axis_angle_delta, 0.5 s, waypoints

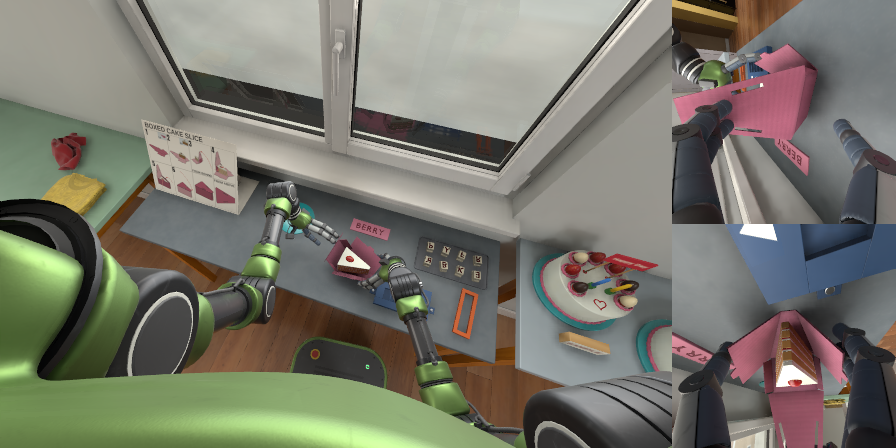R 439 -46 49, 17 47 -86, -94 33 0, 110, tips 0 -64 148, 12 61 150, -12 65 149. L 490 140 113, -24 -80 -55, 16 53 -83, 112, tips 0 65 145, 12 -64 147, -12 -64 146. Base. Camera 98 14 960, 48 10 -87, 21 -98 0

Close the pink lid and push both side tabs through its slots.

right position: -0.2 0.2 0.0; rotation: 0.25 0.47 0.85 0.2; gripper: 10.2; thumb: 0.0 0.5 0.1; index: 0.0 -0.2 0.0; middle: 0.0 -0.3 0.0
left position: -0.4 -1.1 -0.2; rotation: 0.10 -0.23 0.97 0.5; gripper: 11.2; thumb: 0.0 0.0 0.0; index: 0.0 0.0 -0.1; middle: 0.0 0.0 0.0
base: 0.0 0.0 0.0
